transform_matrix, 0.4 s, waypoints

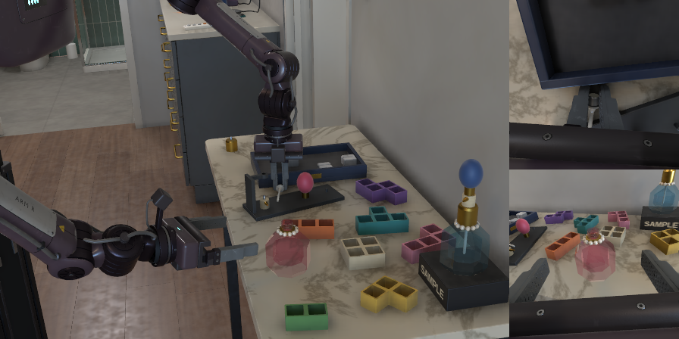R 470 -75 106, 74 65 -17, 66 -75 1, 110. L 469 337 16, -1 4 -100, 99 15 0, 11. Base. Camera 756 -1039 657, -23 89 -39, 97 22 -5
right matrix: 0.125 0.664 0.737 0.470 0.119 -0.748 0.653 -0.075 0.985 0.006 -0.172 0.106; gripper: 0.110
left matrix: -0.155 0.988 -0.007 0.469 0.987 0.155 0.042 0.337 0.042 0.000 -0.999 0.016; gripper: 0.011
base: 0.000 0.000 0.000

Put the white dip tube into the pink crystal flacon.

left matrix: -0.146 0.989 -0.004 0.476 0.989 0.146 0.037 0.306 0.037 0.001 -0.999 0.074; gripper: 0.000
